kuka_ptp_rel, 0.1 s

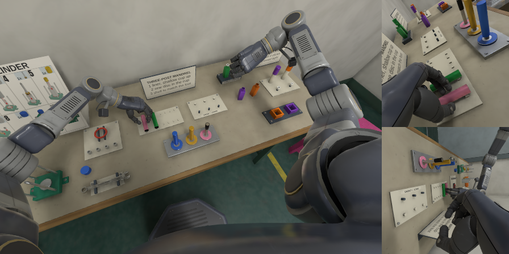R joints 48 71 -58 42 105 -102 -145, 577 -320 176, 50 38 -78, -61 79 0, 6, tips 17 32 106, 18 62 108, 6 43 74, -10 40 66, -21 39 60. L joints 28 65 -87 50 112 -68 -71, 538 86 29, -17 -8 -98, -10 99 -7, 22, tips 15 -28 125, 23 -65 126, 6 -66 125, -10 -40 66, -22 -39 59. Torso joints 590. Base. Head -14 59. Camera 101 -18 636, 50 -13 -86, -25 -97 0

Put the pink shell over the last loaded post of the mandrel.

R: GRIP(5.7)
L: PTP_REL {A1 -0.17, A2 -0.18, A3 0.07, A4 -0.38, A5 -0.03, A6 0.03, A7 -0.28}
L: GRIP(1.5)
L: SET_index({index_x 0.0, index_y 0.9, index_z 0.0})
